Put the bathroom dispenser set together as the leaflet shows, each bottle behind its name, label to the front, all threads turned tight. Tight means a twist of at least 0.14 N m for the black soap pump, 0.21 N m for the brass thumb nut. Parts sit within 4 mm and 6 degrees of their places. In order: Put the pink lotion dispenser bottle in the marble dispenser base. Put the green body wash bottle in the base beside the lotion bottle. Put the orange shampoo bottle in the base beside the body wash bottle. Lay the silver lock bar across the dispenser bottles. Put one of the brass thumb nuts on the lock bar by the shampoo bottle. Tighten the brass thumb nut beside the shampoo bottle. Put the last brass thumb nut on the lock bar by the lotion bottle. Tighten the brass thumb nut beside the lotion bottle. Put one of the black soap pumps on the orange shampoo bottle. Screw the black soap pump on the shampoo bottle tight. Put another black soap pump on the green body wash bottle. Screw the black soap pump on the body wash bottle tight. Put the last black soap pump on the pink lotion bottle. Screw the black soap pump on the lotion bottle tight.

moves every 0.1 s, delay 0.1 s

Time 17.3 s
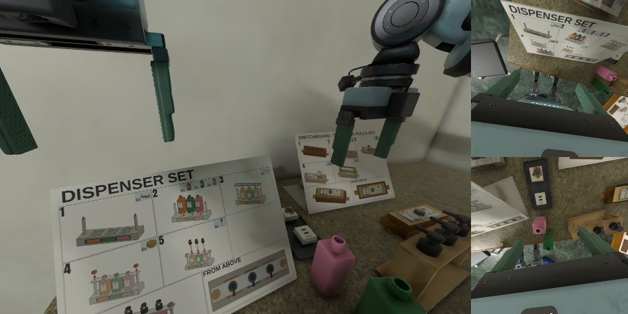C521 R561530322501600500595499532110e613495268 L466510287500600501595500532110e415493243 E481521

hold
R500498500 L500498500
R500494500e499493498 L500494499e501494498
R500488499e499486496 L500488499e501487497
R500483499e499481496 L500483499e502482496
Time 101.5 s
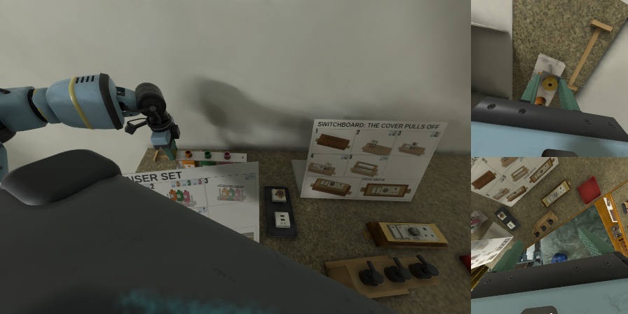C549 R619524276501600500590499457110e611483200 L442610347499600499479500598037e378541307 E525550

L500500500500443500500
L500499500500443501500
L499501500500442501500
L500500500500443500500
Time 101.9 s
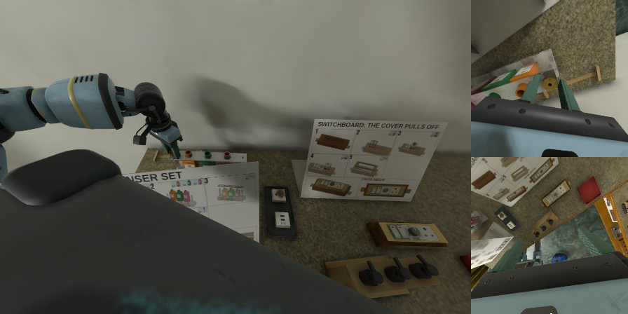C549 R619524276501600500590499457110e611483200 L441610347500600499408500539037e377541307 E525550

L500500500500443500500e500498500
L500500500500443501500
L501500500500443501500
L500500500500442500500
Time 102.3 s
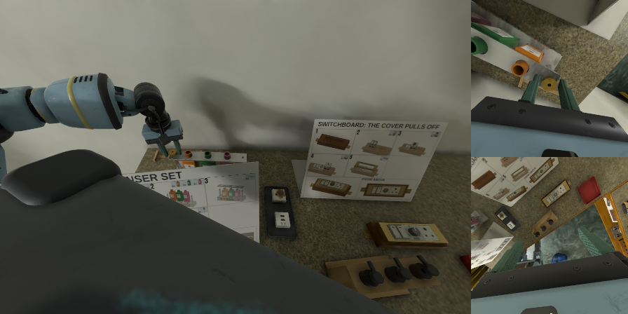C549 R619523275500600500590499457110e611483200 L441610347500600499410500457037e377541307 E525550

L500500500500442500500
L500500500500444501500e501498501
L500500500500452501500
L500500500500462500463
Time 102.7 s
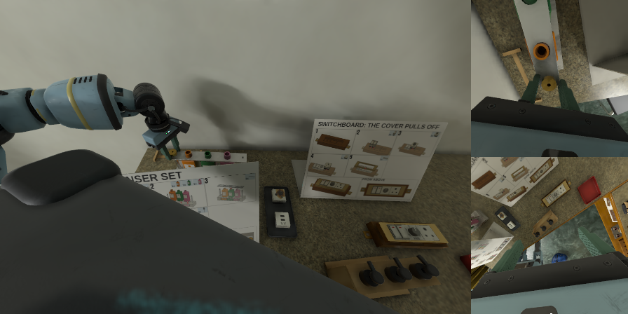C549 R619523275501600500590499457110e611483200 L442610347500600500472500404037e377541307 E525550

L500501500500478500500
hold
hold
hold
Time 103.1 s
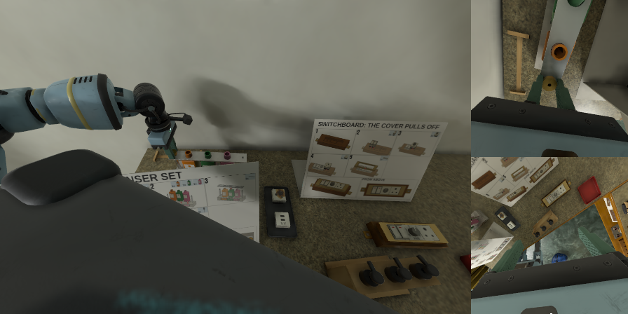C549 R619523275501600500590499457110e611483200 L442610347501600500499500400025e377541307 E525550

hold
L500500499500515500504
L500500499500532500500
L500500500500545499500
L500501500499553499500e501497501
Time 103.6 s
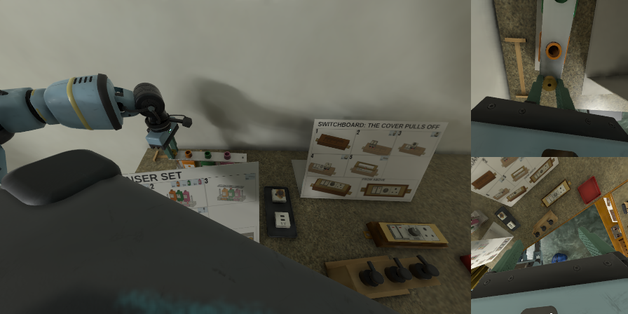C549 R619523275501600500590499457110e611483200 L441610347501600500468500405026e377542306 E525550

L500501500499556499500
L500501500500557499500
L500501500500559499500
L500501500500560500500
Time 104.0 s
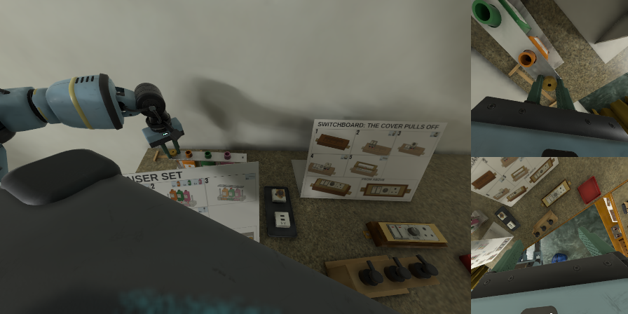C549 R619524276500600500590499457110e611483200 L441611347500600499408500461026e377542307 E525550

L500501500500560500500e502498502
L501501500499560499500
L501501500499560499500
L501501500500560499500
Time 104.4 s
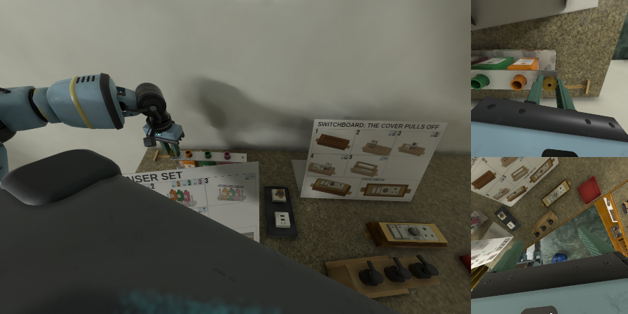C549 R619524276501600500590499457110e611483200 L441610347499600499412500547026e378541308 E525550

L501501500500560499500
L501501500499561499500e501498501
L501501500499561499500
L501501500499560499500
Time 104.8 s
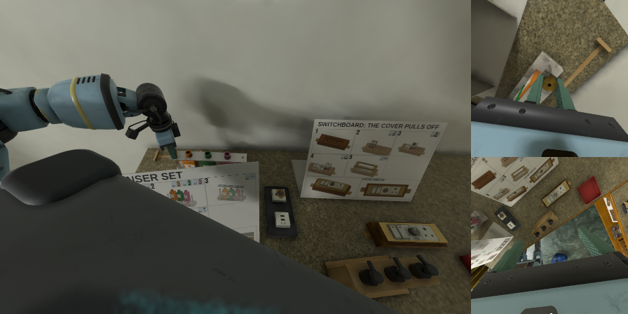C549 R619524276501600500590499457110e611483200 L441610347498600500482500598026e378541308 E525550

L501501499499559499500
L501501499499558499500e499499499
L501501499499558499500
L501501499499558499500
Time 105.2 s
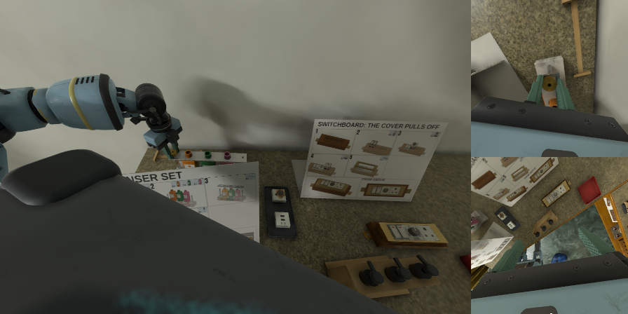C549 R619523276501600500590499457110e611483200 L441610347499600501555500584026e378541307 E525550

L501501499499552499500
L501501499500544500500
L501501500500531500504e501497501
L500501500500514500504
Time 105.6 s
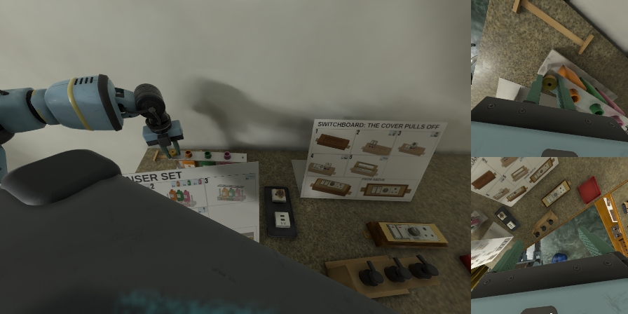C549 R619524276501600500590499457110e611483200 L442611347500600502598500518028e377541307 E525550

hold
hold
hold
hold
L501501501500500500513
